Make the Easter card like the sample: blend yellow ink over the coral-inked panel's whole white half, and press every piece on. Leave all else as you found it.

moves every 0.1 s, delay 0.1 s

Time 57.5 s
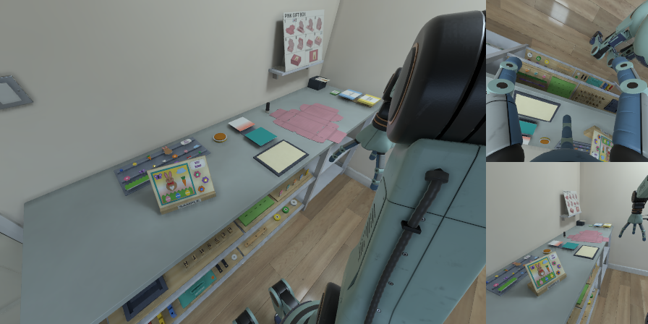C543 R594601349500600501417500444142t500418647i571541647m429541647e547513280

hold
R500498500
R500493500e501493499
R500487500e501486499
R500482500e502481499
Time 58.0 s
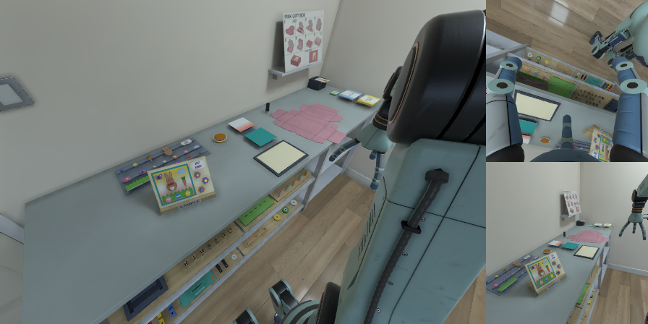C543 R594600349500600501417500444142t500418647i571541647m429541647e547513280

R500477500e501480498
R500475501e501480498
R500478501e501480499
R500479500e501480499
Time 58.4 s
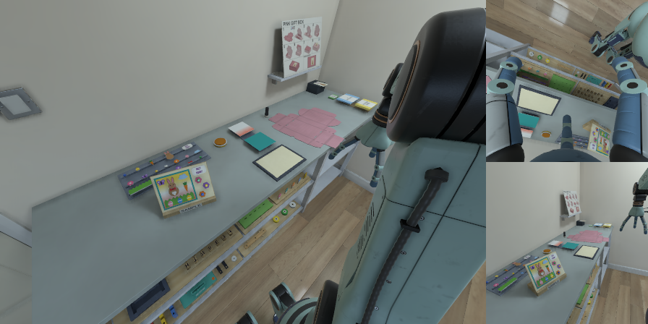C543 R593598350500600501417500444142t500418647i571541647m429541647e546514280

R499478500e500479499
R499479500e501479499
R500479501e501478500
R500480501e501478500
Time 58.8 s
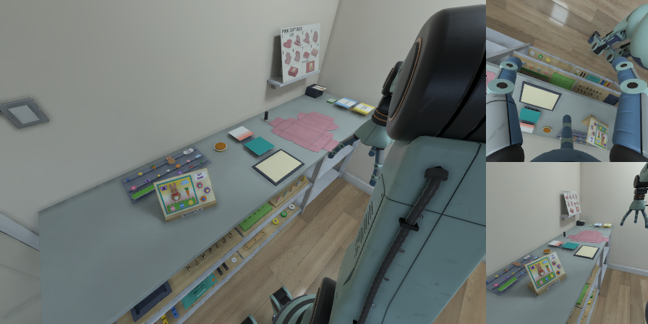C543 R593598351500600501417500444142t500418647i571541647m429541647e547512280

R500481501e501478500
R499481500e501477500
R499480500e501476500
R500480500e502476500
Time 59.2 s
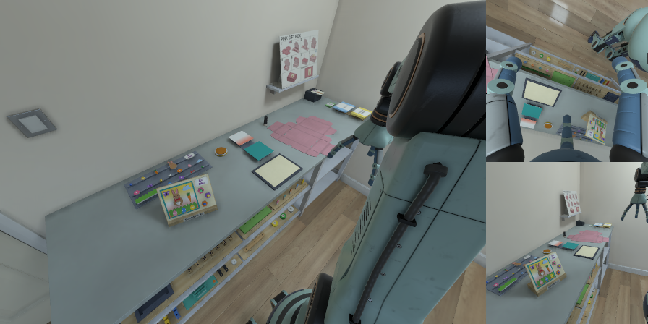C543 R592598351500600501417500444142t500418647i571541647m429541647e547512281

R500483500e503476500
R501488500e504477501
R501494499e503485501
hold
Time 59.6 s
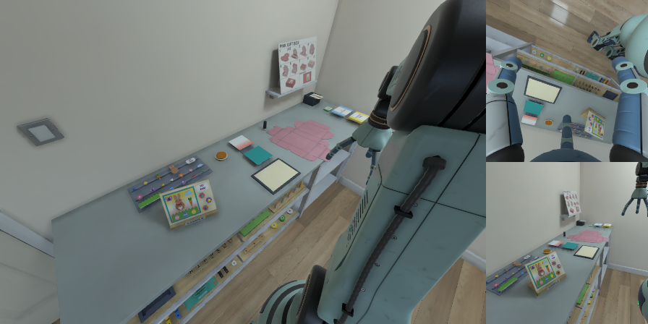C543 R592602351500600501417500444142t500418647i571541647m429541647e548511282

hold
hold
hold
hold
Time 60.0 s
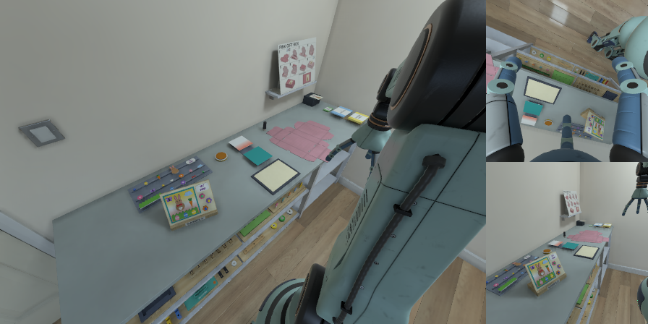C543 R592601351500600501417500444142t500418647i571541647m429541647e547511282

hold
B501498500
B501496500
B501493501
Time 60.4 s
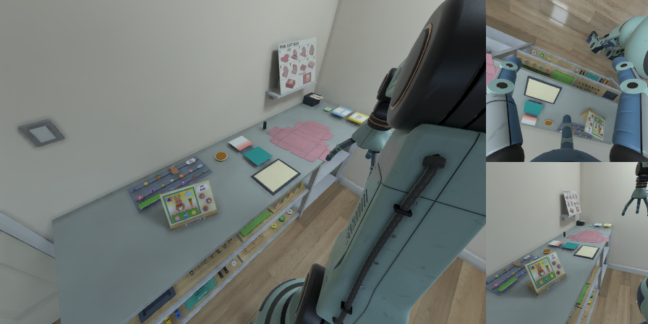C543 R592601351500600501417500444142t500418647i571541647m429541647e548511282

B502491501
B503489501
B503487502
B503485502
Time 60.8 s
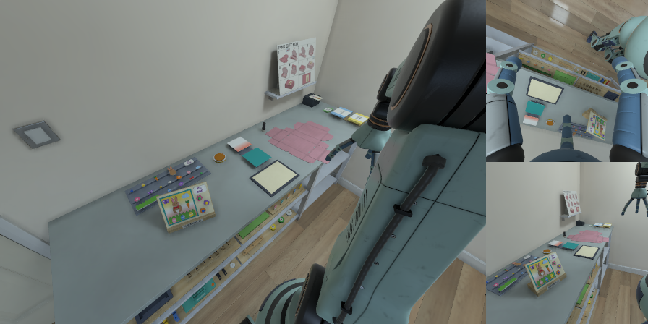C543 R592601351500600501417500444142t500418647i571541647m429541647e548511282

B504483502
B504481502
B505479502
B505477502
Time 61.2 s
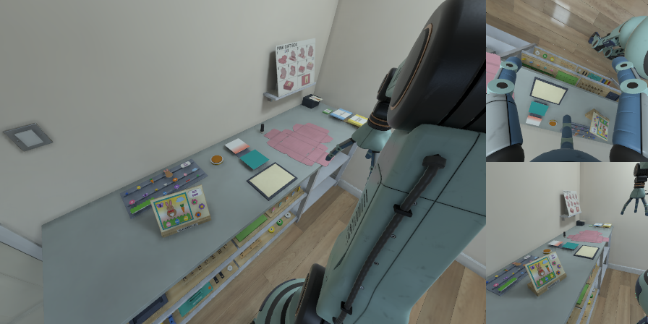C543 R592601351500600501417500444142t500418647i571541647m429541647e547511281

B506476503
B506474503
B506473503
B507471503
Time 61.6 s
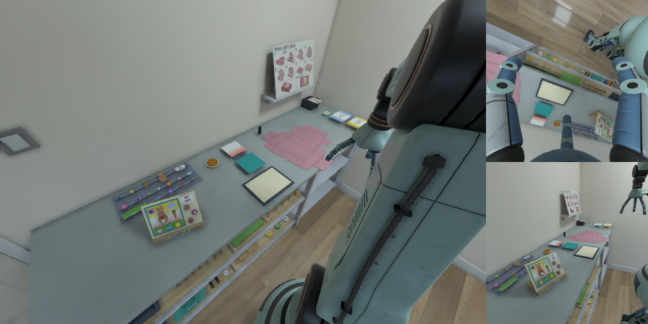C543 R592601351500600501417500444142t500418647i571541647m429541647e548511282

B507469504
B507468504
B508467504
B508466504
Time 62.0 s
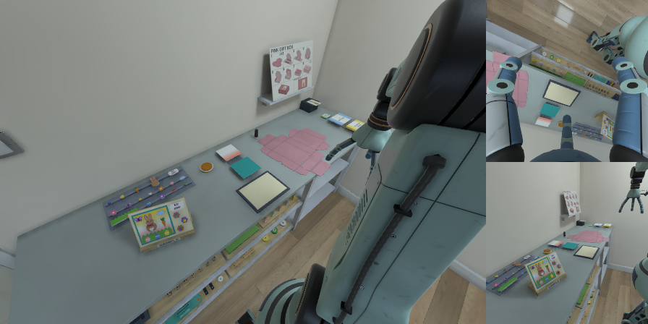C543 R592601351500600501417500444142t500418647i571541647m429541647e548511282

B508465504
B508463504
B508462504
B509462504
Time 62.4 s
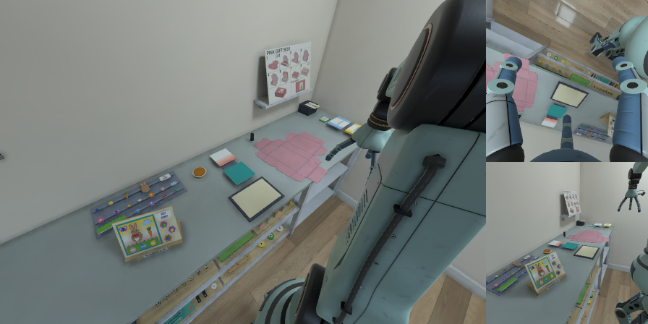C543 R592601351500600501417500444142t500418647i571541647m429541647e548511282

B509462504
B509461505
B509460505
B509460504
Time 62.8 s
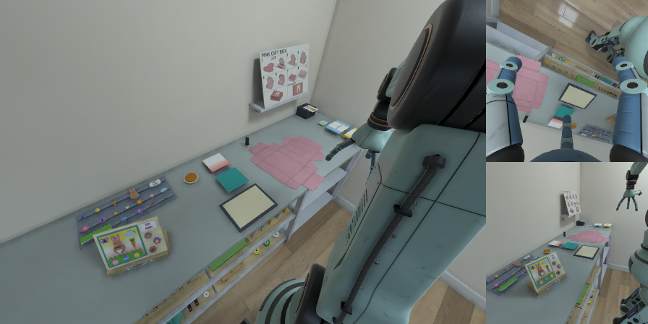C543 R592601351500600501417500444142t500418647i571541647m429541647e546511280

B509460504
B509460505
B510460505
B510461504
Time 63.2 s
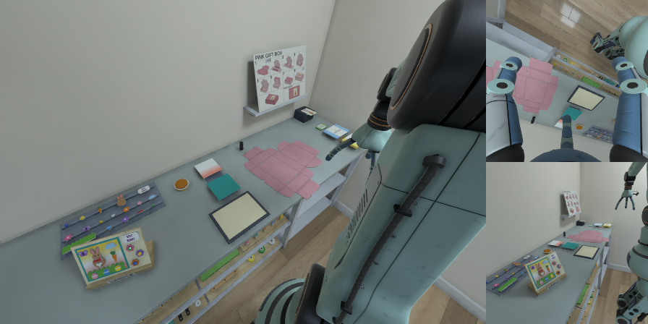C543 R592601351500600501417500444142t500418647i571541647m429541647e548511282

B509462504
B508461504
B508462504
B509463504
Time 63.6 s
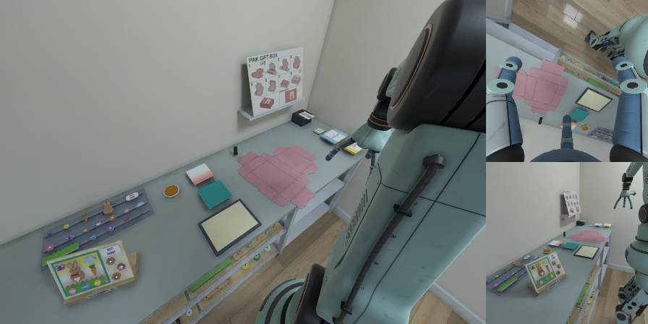C543 R592601351500600501417500444142t500418647i571541647m429541647e548511282

B509463505
B508464504
B508466504
B508467504
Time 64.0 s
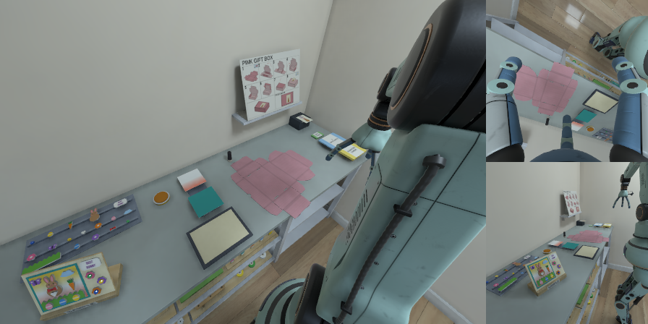C543 R592601351500600501417500444142t500418647i571541647m429541647e547511282

B507468504
B507470503
B507471503
B506472503
